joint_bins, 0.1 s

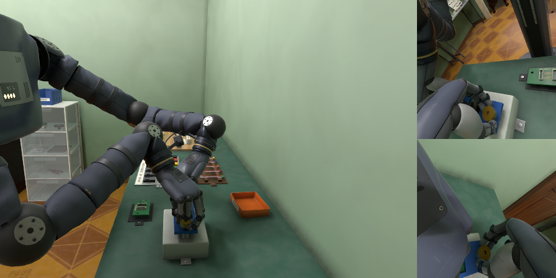R joints 33 7 -53 100 -7 -109 79, 510 -47 88, 0 0 -100, 84 -55 0, 23, tips 15 28 124, 24 66 125, 6 66 125, -10 41 66, -21 39 59. L joints 54 21 -59 71 91 -93 -90, 501 72 87, 0 0 -100, 66 75 0, 24, tips 15 -28 124, 24 -66 125, 6 -66 125, -10 -41 66, -22 -39 60. Torso joints 754. Base. Camera 519 -660 446, 6 97 -24, 100 -5 4

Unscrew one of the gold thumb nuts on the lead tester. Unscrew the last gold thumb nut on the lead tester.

129 137 125 135 138 139 116 13 128 131 127 128 126 128 128 127 128 128 128 128 128 128 127 123 134 132 138 125 139 148 14 128 125 127 128 129 128 128 130 127 128 128 127 128 128 128 128 128 128 128
